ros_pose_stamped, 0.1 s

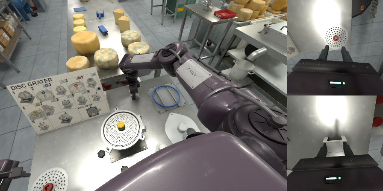R 605 -276 32, 0 0 -100, 95 -32 0, 48. L 365 298 183, 0 0 -100, -90 43 0, 42. Base. Camera 119 -40 709, 51 -34 -79, -55 -84 0
right_pose: {position: {x: 0.6052, y: -0.2759, z: 0.0319}, orientation: {x: 0.812, y: 0.583, z: 0.000, w: 0.000}}
right_gripper: {position: 0.0478}
left_pose: {position: {x: 0.3648, y: 0.2977, z: 0.1826}, orientation: {x: -0.532, y: 0.847, z: 0.000, w: 0.001}}
left_gripper: {position: 0.0421}
base: {forward: 0.0000, left: 0.0000, turn_left: 0.000}

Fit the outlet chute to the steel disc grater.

right_pose: {position: {x: 0.5996, y: -0.2741, z: 0.0469}, orientation: {x: 0.812, y: 0.583, z: 0.000, w: 0.000}}
right_gripper: {position: 0.0377}
left_pose: {position: {x: 0.3649, y: 0.2976, z: 0.1826}, orientation: {x: -0.532, y: 0.847, z: 0.000, w: 0.001}}
base: {forward: -0.0001, left: 0.0001, turn_left: 0.000}
